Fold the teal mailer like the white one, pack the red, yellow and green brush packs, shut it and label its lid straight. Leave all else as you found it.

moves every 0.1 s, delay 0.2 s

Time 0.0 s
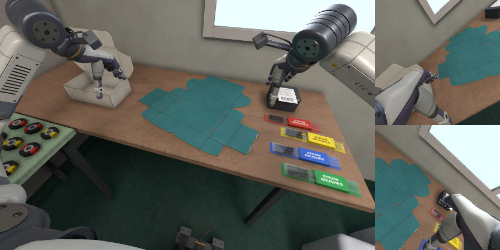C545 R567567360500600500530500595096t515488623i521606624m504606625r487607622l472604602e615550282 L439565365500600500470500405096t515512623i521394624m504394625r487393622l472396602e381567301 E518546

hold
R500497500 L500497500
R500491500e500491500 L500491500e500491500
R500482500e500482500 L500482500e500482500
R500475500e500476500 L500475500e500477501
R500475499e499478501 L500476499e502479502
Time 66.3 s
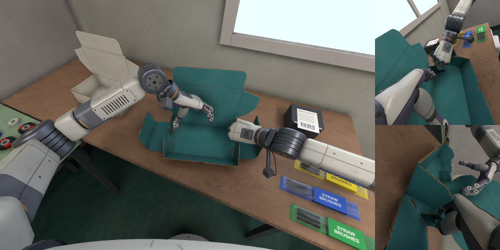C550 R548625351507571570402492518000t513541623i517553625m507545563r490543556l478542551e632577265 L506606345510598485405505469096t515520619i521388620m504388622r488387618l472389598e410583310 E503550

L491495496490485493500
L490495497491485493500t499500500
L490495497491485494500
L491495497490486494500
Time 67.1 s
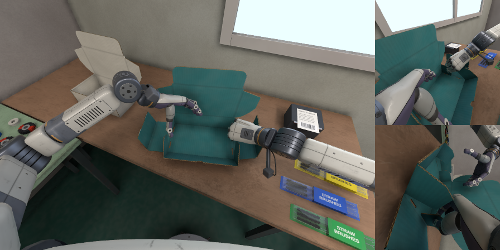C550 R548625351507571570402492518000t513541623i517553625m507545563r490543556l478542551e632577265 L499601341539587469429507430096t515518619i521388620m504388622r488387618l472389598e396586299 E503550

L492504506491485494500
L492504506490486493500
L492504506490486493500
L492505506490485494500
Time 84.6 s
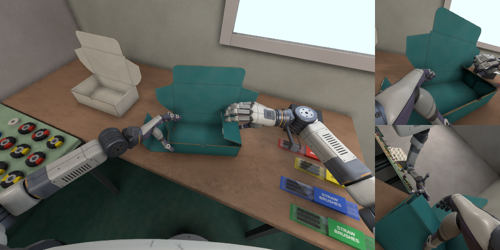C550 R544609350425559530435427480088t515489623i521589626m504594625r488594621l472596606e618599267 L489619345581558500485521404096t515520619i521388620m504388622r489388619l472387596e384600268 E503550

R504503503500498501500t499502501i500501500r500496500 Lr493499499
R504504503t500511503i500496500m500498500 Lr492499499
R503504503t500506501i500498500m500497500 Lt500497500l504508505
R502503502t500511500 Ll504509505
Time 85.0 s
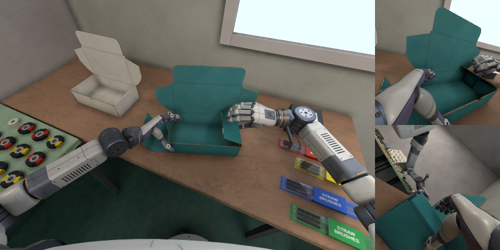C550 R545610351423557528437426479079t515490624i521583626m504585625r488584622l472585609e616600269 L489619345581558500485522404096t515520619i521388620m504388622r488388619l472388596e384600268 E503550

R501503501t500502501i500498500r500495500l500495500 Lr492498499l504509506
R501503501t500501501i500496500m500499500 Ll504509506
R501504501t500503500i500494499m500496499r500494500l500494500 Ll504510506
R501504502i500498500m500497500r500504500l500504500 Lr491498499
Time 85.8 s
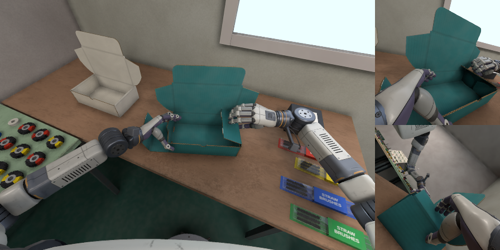C550 R547613352424558528436426479061t515502626i521577625m504579625r488579622l472581609e616600269 L489619345581558500485522404096t515518619i521388620m504388622r488388618l472388597e384600268 E503550

R495502502499505487500t500505500m500501500
R493502502498505485500t500501500i500496500m500497501r500493500l500493500 Ll505511506
R493503502498506484500e513482502
R494504502499506484500t500501500i500496500m500497500r500492500l500492500e512481504 Lr490498499l505511507
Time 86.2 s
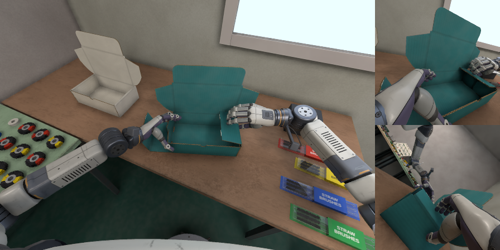C550 R546614353434568531426435483058t515506626i521577625m504579624r488581622l473583609e618597269 L489619345581559500485522404096t515520618i521388620m504388622r488387618l472388597e384600268 E503550

R495504502499506485500t501503500m500498500r500496500l500496500
R494504502498506485500i500497500m500498500 Ll505512507
R494505502498506484500i500497500m500498500r500498500l500498500 Lr490498498l505512507
R495507502498505484500t500503500m500498500r500498500l500498500 Ll505511506
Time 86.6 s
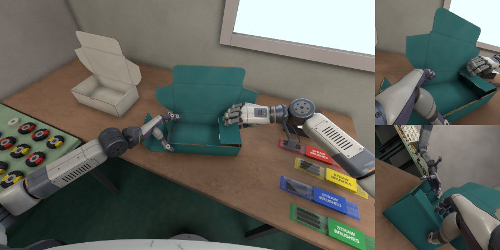C550 R544616354454582534412454491054t515506625i521573625m504576625r488571622l473573610e623590270 L489619345581558500485522404096t515520618i521388620m504388622r488387618l472389597e384600268 E503550

R495509502498505485500t500504500i500498500m500498500r500497500l500498500 Ll504510506
R495510503498506484500i500497500m500497500l500498500 Ll504510505
R496508503499505487500t501504499r500498500l500498500 Lt501500500
R498505502t501505499i500497499m500497499r500497500l500497500 Lr490496498l504509505
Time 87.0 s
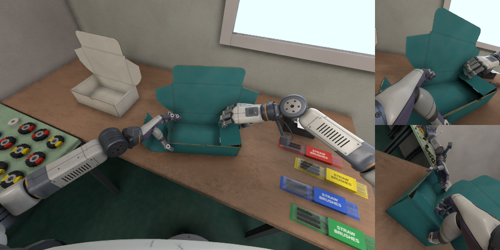C550 R543619354477591535403476500049t514507625i521570625m504573625r488569622l473571610e624584275 L489619345581559500484522404096t515520618i521388620m504388622r488388618l472389597e384600268 E503550

R499503501i500498500m500497500r500496500l500496500 Ll504510506
R500502501500500500500t501503500l500496500
Rt501502500
Rt501501500 Ll505511507
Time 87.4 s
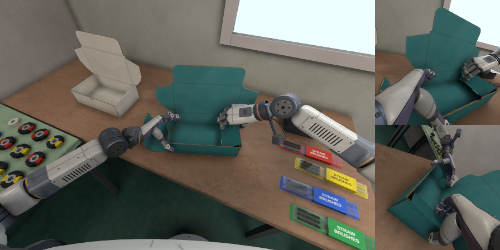C550 R543621355490593535401487504046t514508624i521567625m504569625r488565622l473567610e623583278 L489619345581559500484522404096t515520618i521388620m504388622r487387618l471388597e384600268 E503550

R500503500502500499500t502509500i500497499m500498499
R502506499507499498500t502517499i500494498m500497499 Ll506512507
R504509498512498496500t502517499i500493498m500497499 Lt501499501l505510506
R504511498513497496500t502519498i500489498m500493499r500495500l499496500
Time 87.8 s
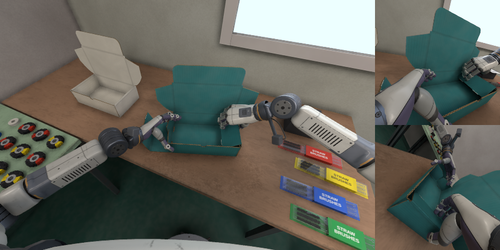C550 R543621355490593536401488504044t514508624i521567625m504568625r488563622l473565610e623583277 L489619345581559500484522404096t515521618i521388620m504388622r487387618l471388597e384600268 E503550

R502511498513497495500t503517498i499488498m500493499r500494500l499494500
R502511498513498495500t503517497i499487497m500493499r500494500l500494500
R501511498514499495500t504518497i499488497m500494499r500495500l500495500
R502512499513499494500t505519497i500488497m500495500r500495500l500496500 Ll505509506
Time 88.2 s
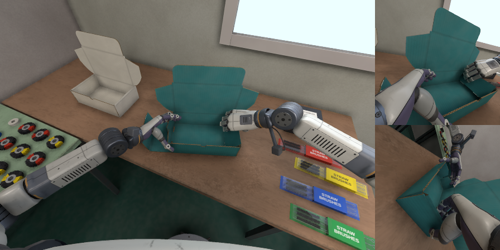C550 R545624355495585552400494500026t513519624i521559624m504561624r488559622l472561610e626583272 L489619345581559500484522404096t516521619i521388620m504388622r487387618l471388597e384600268 E503550

R503513499513499494500t505520496i500487496m500495500r500496500l500496500 Lr491497499
R504514500513499493500t506522495i500485495m500495499r500496500l500496500 Ll504509506
R504513500510500494500t506523494i499484495m501495499r500496500l500496499 Ll504508505
R504510501505500497500t507523494i499484495m501495499r500496500l500496499
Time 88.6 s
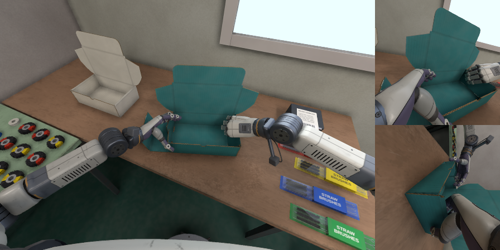C550 R546625354500573569400502498017t512523623i521556625m504554623r488553622l472555610e628584268 L490619346581558500484522404096t516520619i521388620m504388622r487386618l471388597e384599269 E503550

R504509502t508525493i498483494m500495499r500496500l500496500
R504509502t509527492i498481493m500493498 Lr491498499
R504509502 Ll503506504
R505508503t510528491i501481492m501493497
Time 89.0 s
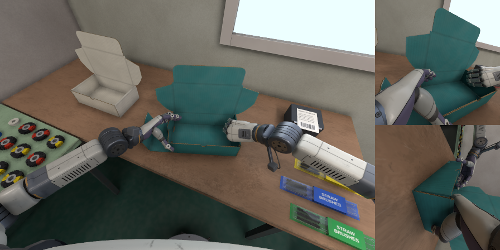C550 R547626354503565576400507498010t511527623i521552625m504550623r488548622l472550609e629586265 L490619346581558500484522404096t516520619i521388620m504388622r487386618l471389598e384599269 E503550

R506508504t511529490i501480491m501493496 Lr491499499l503505503
hold
R505511503m500492495r501495497 Ll503504503
R505517503 Ll502503502
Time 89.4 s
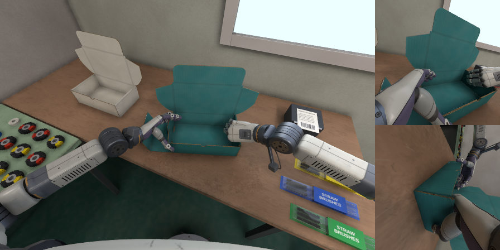C550 R548626354503565576400507498007t511529623i520551626m505549624r488547622l472549609e629585264 L490619346581558500484522404096t516520619i521388620m504388622r487386618l471389597e384599269 E503550

R505523503t507528489i498482491m500494497
R505527503498501499500 Lt500499500r492499499l502502502
R505529503
Lr493500499l502502501
